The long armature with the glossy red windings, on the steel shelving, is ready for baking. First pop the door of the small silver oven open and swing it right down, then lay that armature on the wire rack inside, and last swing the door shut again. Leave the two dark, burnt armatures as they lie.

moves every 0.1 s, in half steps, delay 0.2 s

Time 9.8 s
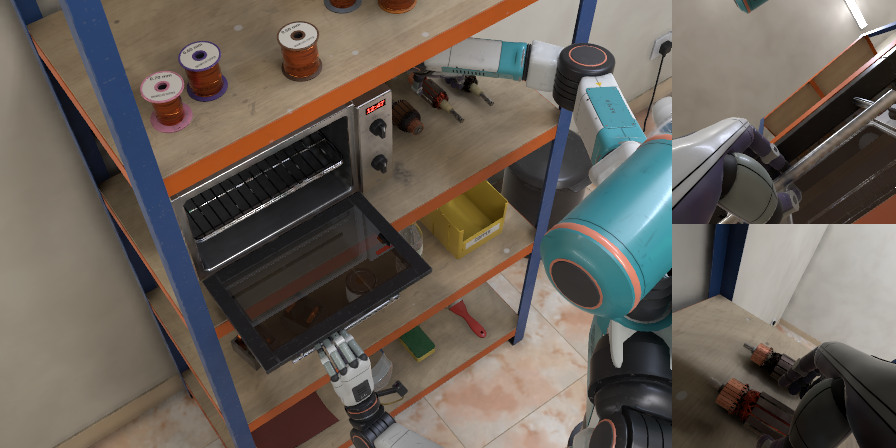C554 R527834590487598516582502557056t515512622i521583623m504583623r488584620l472585606e589785538 L475847451448467579482594527009t515465622i521441622m504440623r488440619l473438608e544847374

R500528502
R500520502
R500512502
hold
hold
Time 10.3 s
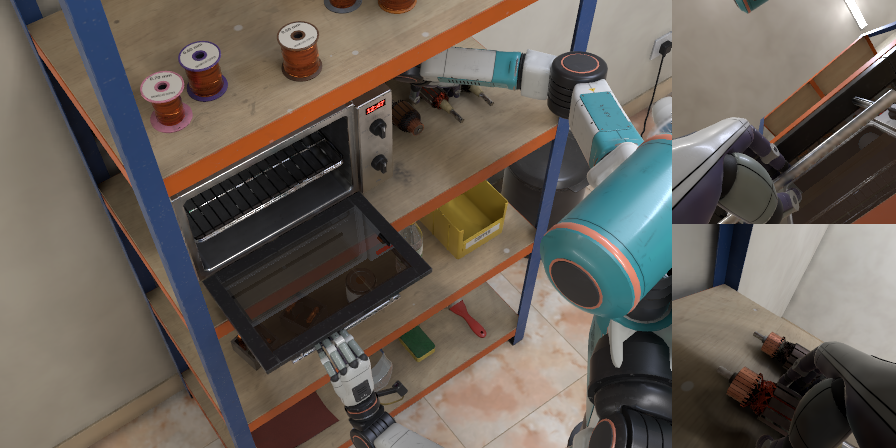C554 R527840591487598516582501557056t515512622i521583623m504583623r488584620l472585606e588787538 L475847451448467579482594527009t515465622i521441622m504440623r488440620l473438608e544847374

R500500498t500501500m500498500r500499500l500498500
Rt500505500i500497500m500495500r500496500l500495501
Rr500496500l500497501
Rm500495500r500495500l500501500
Ri500498500m500495500r500495500l500499500
Ri500498500m500495500r500495500l501496501
Rt500501500i500497500m500495500r500494500l501497501
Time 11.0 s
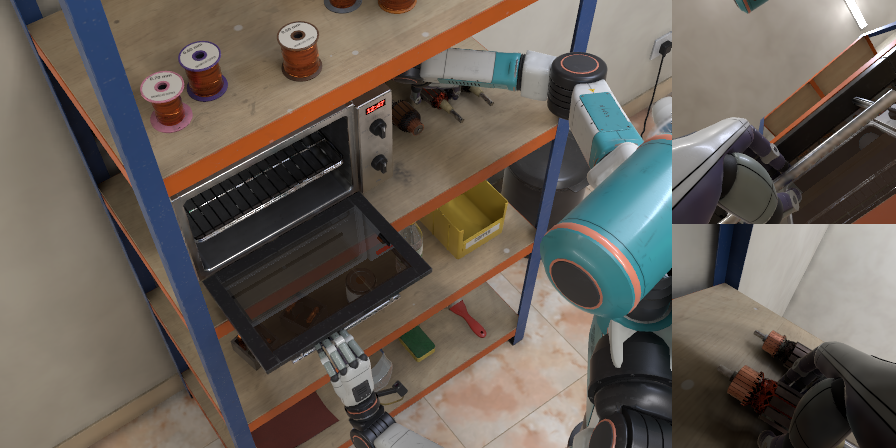C554 R527841591487598516582501557047t515517622i521580623m504577623r488578620l472582606e588787538 L475847451448467579482594527009t515465622i521441622m504440623r488440619l473438608e544847374

Rt500502500m500495500r500494500
Rt500503500i500497500m500495500r500494500l500496501
Rt500504500i500494500m500495500r500494500l500495501
Rt500504500i500493500m500501500r500499499
Rt499500500i500492500m500501500l500495500
